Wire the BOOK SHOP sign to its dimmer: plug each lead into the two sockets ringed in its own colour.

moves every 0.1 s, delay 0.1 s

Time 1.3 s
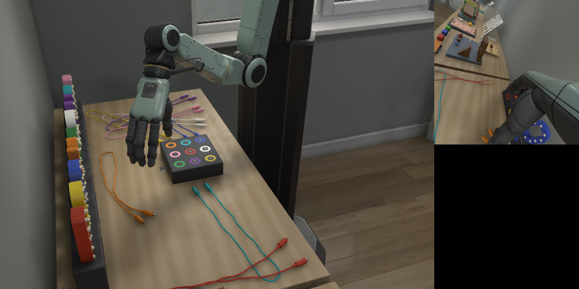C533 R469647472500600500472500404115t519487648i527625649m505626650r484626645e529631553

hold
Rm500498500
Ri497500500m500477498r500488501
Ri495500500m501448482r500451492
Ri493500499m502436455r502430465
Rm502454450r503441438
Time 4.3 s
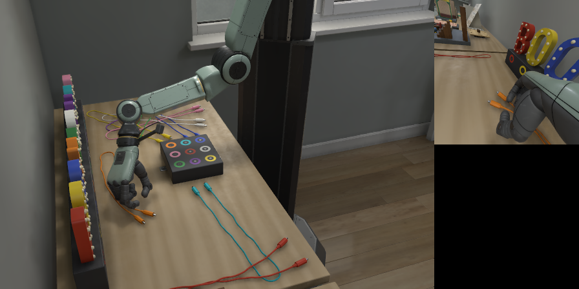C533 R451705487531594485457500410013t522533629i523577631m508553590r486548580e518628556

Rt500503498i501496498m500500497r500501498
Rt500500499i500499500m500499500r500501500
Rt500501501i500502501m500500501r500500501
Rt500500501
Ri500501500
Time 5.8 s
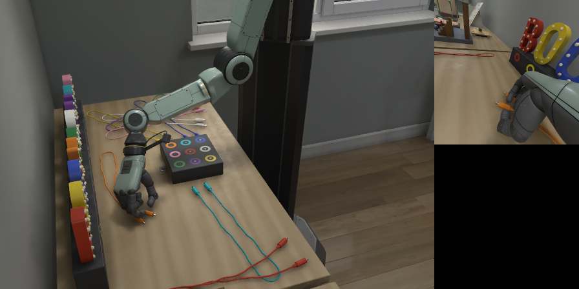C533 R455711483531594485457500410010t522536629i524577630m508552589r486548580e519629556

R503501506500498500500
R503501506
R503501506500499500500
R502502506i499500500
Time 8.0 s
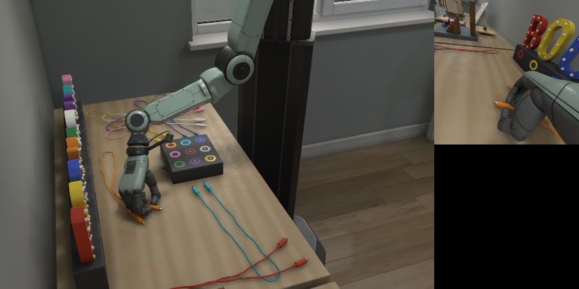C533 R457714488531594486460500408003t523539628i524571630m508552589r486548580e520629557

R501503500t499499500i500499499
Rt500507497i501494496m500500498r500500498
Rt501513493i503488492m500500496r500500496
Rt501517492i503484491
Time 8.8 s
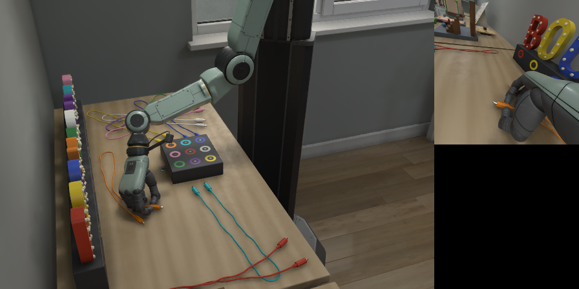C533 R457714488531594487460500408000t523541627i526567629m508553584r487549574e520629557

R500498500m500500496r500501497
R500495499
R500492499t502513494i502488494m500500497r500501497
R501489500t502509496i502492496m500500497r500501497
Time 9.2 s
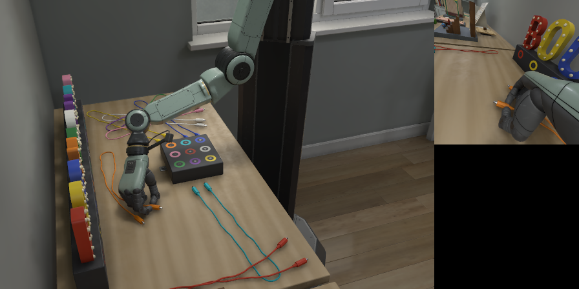C533 R457713488531594487460500408000t522542628i525567630m508553579r487550571e521629557

R500486501t501507497i501493497m500501497r500501497
R499485501500502499500r500501498
R498485501499505499500r500501499
R498487502500508498500
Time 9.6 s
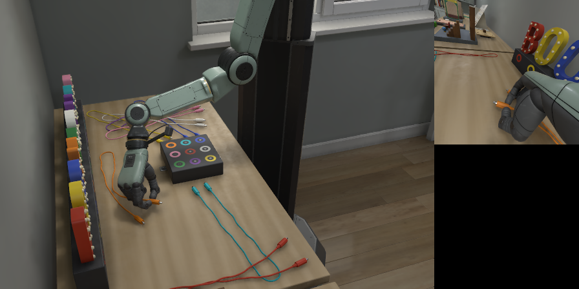C533 R457707488531594486459500409000t523541628i525567631m508553575r486551567e523630558

R497490504500512497500
R495492505500515497500
R494493506500517497500
R493495506500517497500t502509496
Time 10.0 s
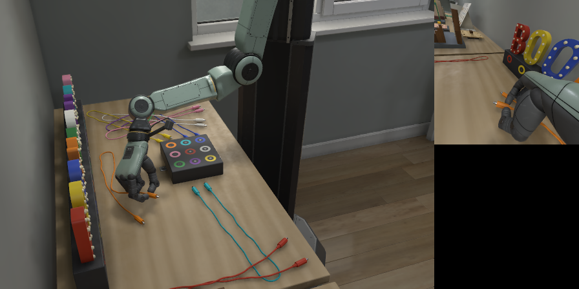C533 R456702489532593480444501417000t522541628i525567631m508554575r486551567e528631561

R493496506500518497500t502511495i502490495m500500501
R493496506501518497500t502513494i502489494
R493497506501517497500t502511495i502491495m500501500
R494498506500517497500t502512494i502489494
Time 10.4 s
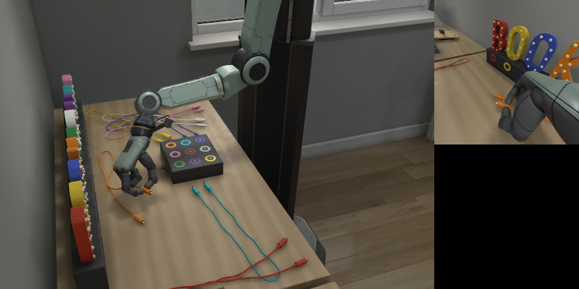C533 R453700492530591472424505435000t523541628i525567631m508554576r486551567e534633563

R494498506500518497500t502514492i503487492
R494498506501518496500t502510495i502491495r500501500
R494499505501518497500
R495500505500518497500t502512494i500489494
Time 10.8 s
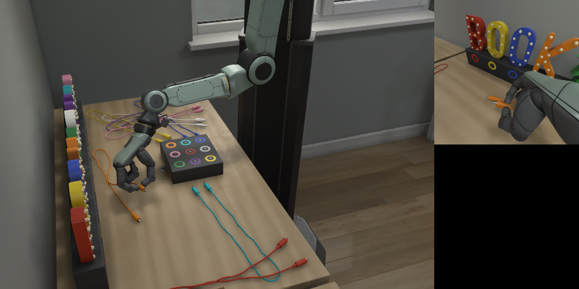C533 R450699494526590465410510458000t523541628i527567630m508555575r486552567e538633565

R495500505500518497500t502514492i501487493
R494499506501518497500t502516491i502486492
R494499505501517497500t502518490i503485491
R494500505500517497500
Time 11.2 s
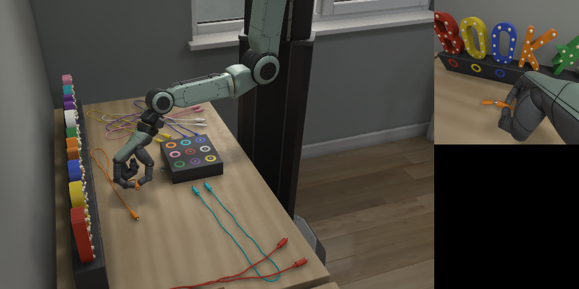C533 R447699496520589459402515484000t523542628i525567630m508555575r486552567e541633566

R494501505500518496500t503519490i502483490
R495501505501518496500
R495500505501518497500
R495500505501518497500
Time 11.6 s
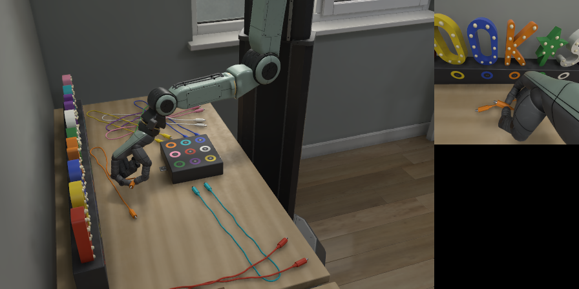C533 R444699498513588455403520511000t523542628i525567630m508555575r486552567e542633566

R495500505500518497500
R494500505500518497500
R494500505501518496500
R494500505501518496500
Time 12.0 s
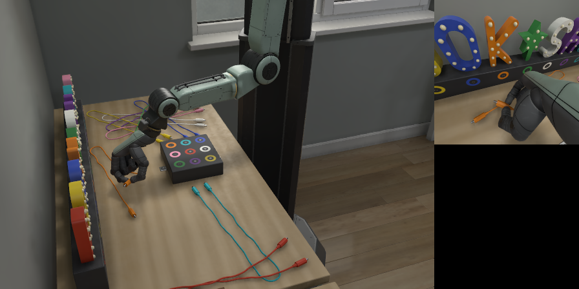C533 R441699501504588452410525537000t523542628i525567630m508555575r486552567e541633565

R494501504500518496500
R494501504500517496500
R493500504501517497500
R493501504501518497500
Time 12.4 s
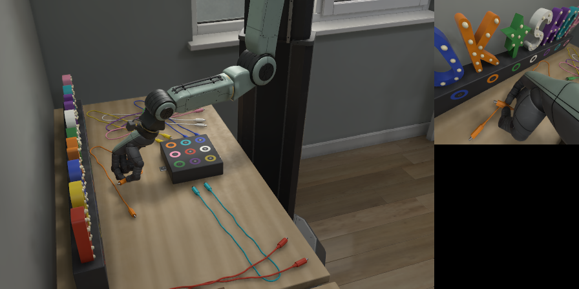C533 R438699503497588452425530559000t523542628i525567630m508555575r486552567e537633562

R493502502501518496500t503517491i503485492
R491501500501517496500t503518490i503484491
R490501500501518497500t503519490
R490501499500518497500t502517491i502485492
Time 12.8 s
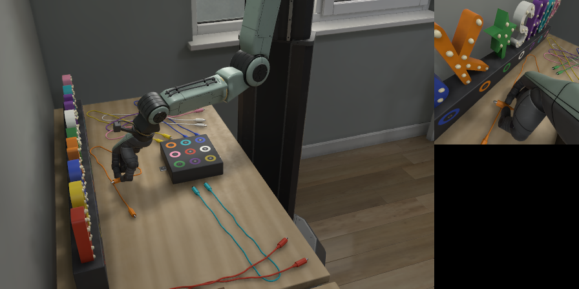C533 R434700504489589455446532578000t523542628i525567630m508555575r486552567e531632557

R489501497500517496500t503518490i502484491
R489502496501515496500t503517491
R489502496501512497500t502515492i500487493
R489502496500508498500t502516491i503486492
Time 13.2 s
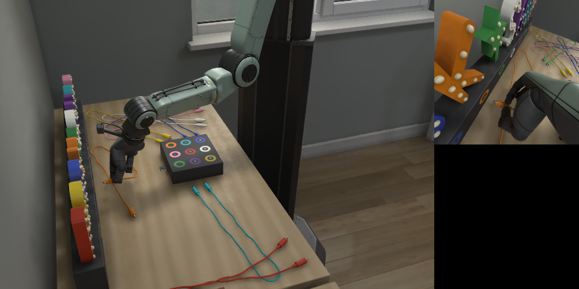C533 R429700503482589459469534589000t524542628i525567630m508555575r486552567e522629550

R490501496t502515492i503487493
R493501498t502511495i502491496m500500499r500500499
R496500499t501509496i500492497
Ri498492496
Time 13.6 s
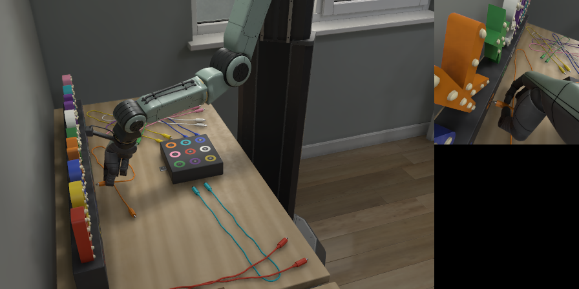C533 R425701502480590460477535591000t524542629i528567631m508555575r486552567e517626547

R499500500t502509495m500500501r500500501
hold
R500500500
hold
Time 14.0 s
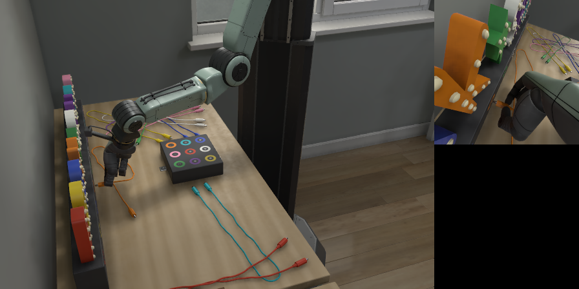C533 R424701502480590460476535591000t524542628i524568631m508555575r486552567e516626546

hold
R500499499
R500499498
R498499498501499499500
R497500498
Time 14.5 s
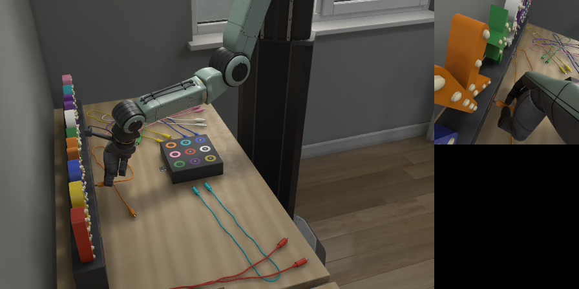C533 R425701501480590460476535591000t524542628i524568631m508555575r486552567e516626546

R496500498
R497500499
R497499499
R496500499t501511495i502490495
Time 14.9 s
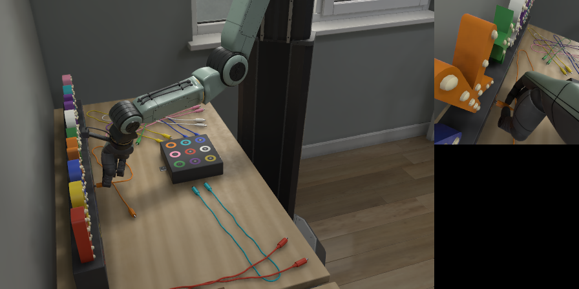C533 R423701501482590461476534591000t524542628i524568631m508555575r486552567e514625545

R496500499t501513494i502488494
R495500498t503515493i503487493
R495500498t503516491i503485491
R495499498t503518490i503483490
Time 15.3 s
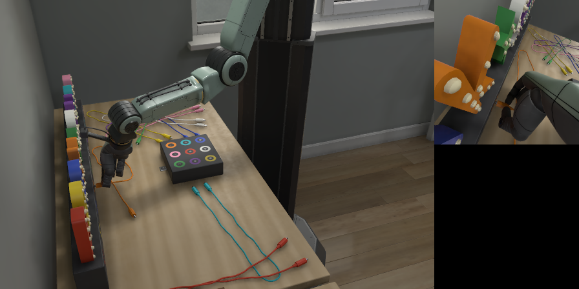C533 R423701501482590461476534591000t523542628i525568631m508555575r486552567e514625545

R494498497t503519489i501482489
R493499497
R494499497
hold
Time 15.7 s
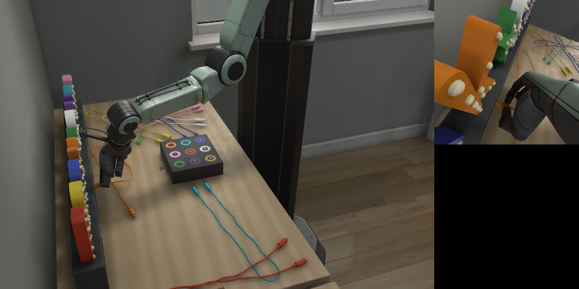C533 R422701501482590461476534591000t522542628i526567631m508555575r486552567e513624544

hold
R495499497
R494498496
R494498496
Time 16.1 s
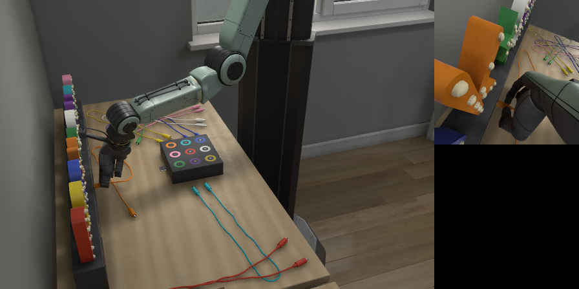C533 R422701500482590461476534591000t522542628i526567631m508555575r486552567e513624544

R494498496
R493498495
R492498495
Rt505518490
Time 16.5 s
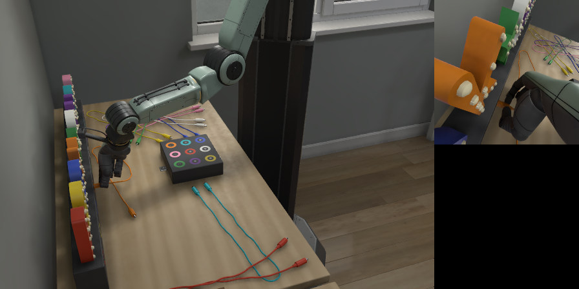C533 R421701500482590461476534591000t522543628i526568631m508555575r486552567e512624543

R491498495t503517491
R490498495
R489498495
R489498495
R489498495
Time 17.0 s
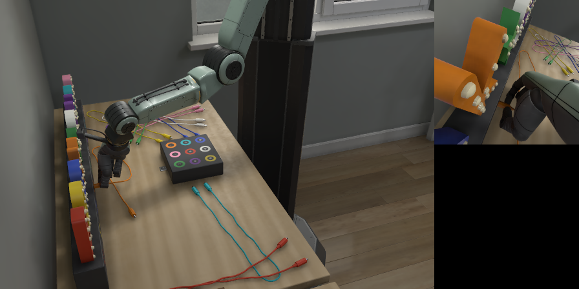C533 R421701500482590461477534591000t520543628i526567631m508555575r486552567e511623543

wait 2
R490498494
R490498493t505518490i502481488
R489498494
R488499496
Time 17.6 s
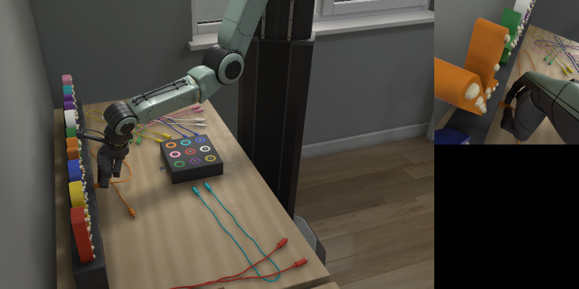C533 R421701500482591462477534591000t519543628i526568631m508555575r486552567e511623543

R488498497
R488497497
R488496496
R489495495
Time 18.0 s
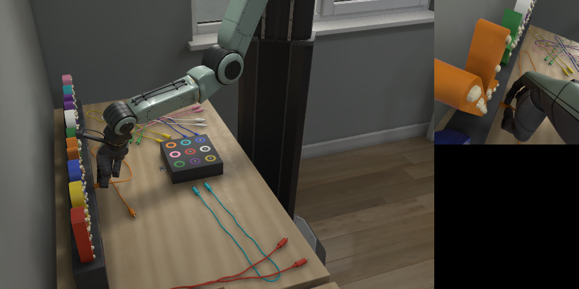C533 R420701500482591462477534591000t518543627i526567631m508555575r486552567e510623543

R489496494
R488497494
hold
hold
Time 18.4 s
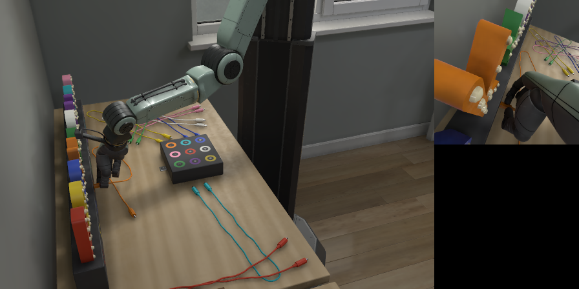C533 R420701500482591462477534591000t517543627i526567631m508555575r486552567e510623542

R488497494
R488497493
R488498494
R487499495
R487498496
R486496497
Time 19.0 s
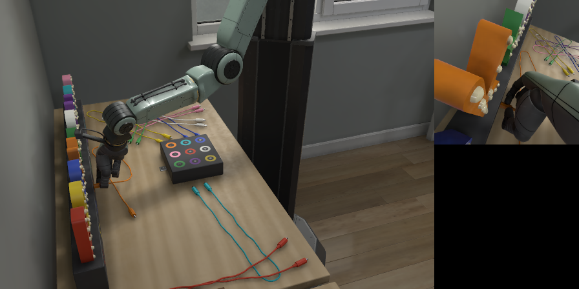C533 R420701500482591462477534591000t516543627i526567631m508555575r486552567e510623542

R486495496
R487495494
R487496494
R487497494
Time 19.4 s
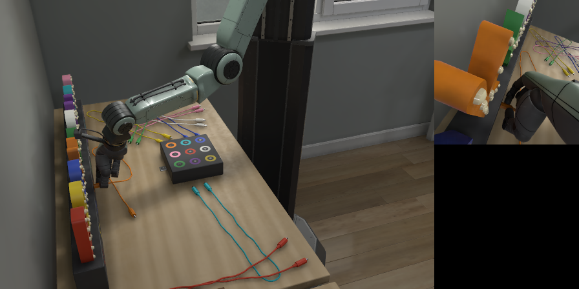C533 R419701500482591462477534591000t516543627i526567631m508555575r486552567e510623542

hold
hold
R487497493
hold
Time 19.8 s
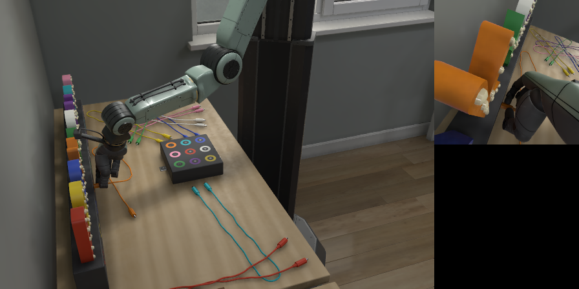C533 R419701500482591462477534591000t515543627i526567631m508555575r486552567e509622542

hold
R486498495
R485497496
R485496496
R486494495
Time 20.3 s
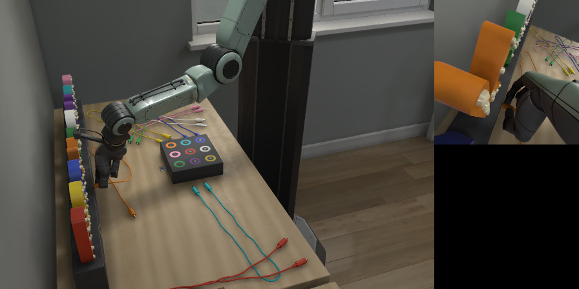C533 R419701500482591462477534591000t515543627i526567631m508555575r486552567e509622542

R486494494
R486495494
R487496494
R488496495
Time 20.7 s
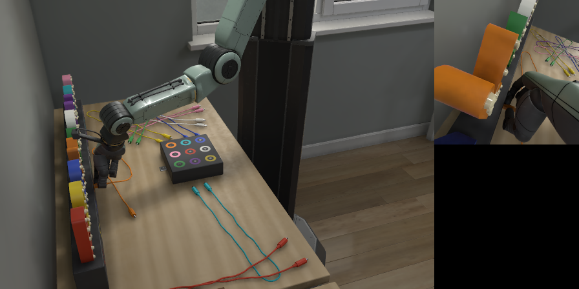C533 R418701499482591462477534591000t515543627i526567631m508555575r486552567e508622542

hold
hold
R494496497t505509496i501490494
R499496499t501500500i500499500
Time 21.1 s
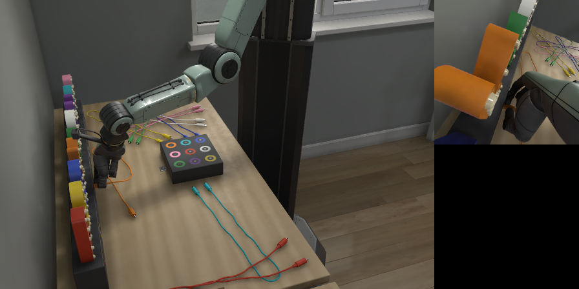C533 R418701499482591462477534591000t515543627i526567631m508555575r486552567e508622541

R499497499t500499500i500501500
hold
R500498499t499499500
R501498500t499498500i500501500
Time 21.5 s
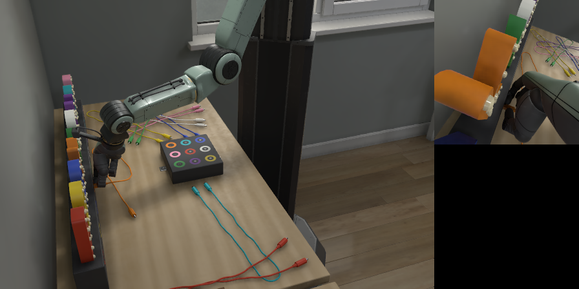C533 R418700499481590461476534591001t516542627i526569632m508555575r486552567e509623542

R502495502t500495500i500504499m500500501r500500501
R503492504t504492501i499509498m500499506r500498505
R507489507t505495501i498508498m500498509r500496508
R511487509t505498501i498504499m500498509r500497508
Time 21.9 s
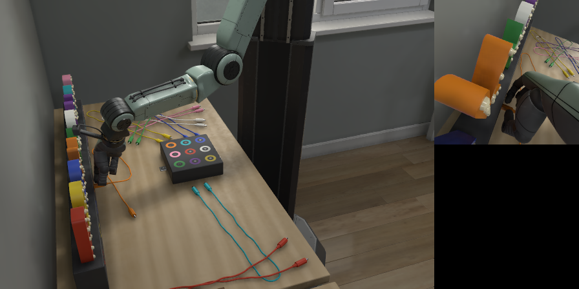C533 R419698500482590461476534591008t516537627i526574631m508554577r486552569e511623543

R515487510t503500501m500500507r500499506
R516488509i499499501m500500505r500500504
R512492507t501500500r500500503
R507496504
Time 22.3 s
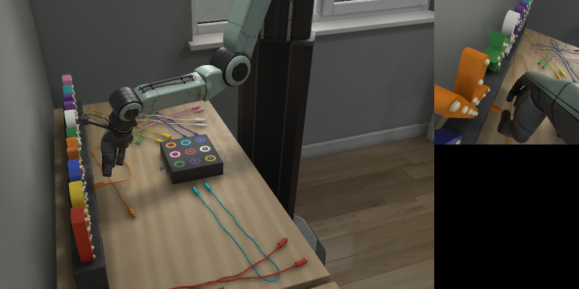C533 R425692504481590461476534591011t521535629i524578630m508553588r486549578e517627548

hold
Rt501500500
hold
hold
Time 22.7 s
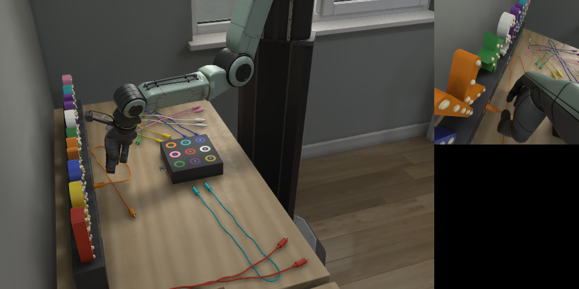C533 R426691505482590461476534591011t522535629i523578631m508552589r486549580e519628549

hold
Rt500497505i499504506
Rt500484516i497519517
Rt499468520i496536518
Rt501459513i498536510
